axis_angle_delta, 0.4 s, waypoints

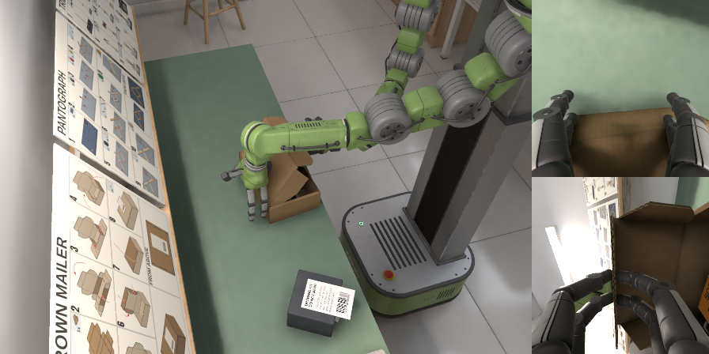R 513 -9 971, 96 6 28, 28 2 -96, 0, tips 19 -15 143, 18 0 138, -18 0 138, -18 -15 143. L 658 46 851, 12 -17 -98, 7 -98 17, 126, tips 18 74 147, 18 -74 147, -18 -74 147, -18 75 146. Base. Camera 845 887 1919, -18 -63 -76, -96 29 -1

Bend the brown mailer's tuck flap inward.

right position: -3.7 -0.3 1.9; rotation: -0.08 1.00 -0.01 17.3; gripper: 1.5; thumb: 0.0 -0.6 0.3; index: 0.0 1.5 0.7; middle: 0.0 1.6 0.7; ring: 0.0 -0.5 0.3
left position: 0.0 0.0 0.0; rotation: 0.97 0.10 0.22 0.2; thumb: 0.0 0.0 0.0; index: 0.0 0.0 0.0; middle: 0.0 -0.1 0.0; ring: 0.0 0.0 0.0
base: 0.0 0.0 0.0
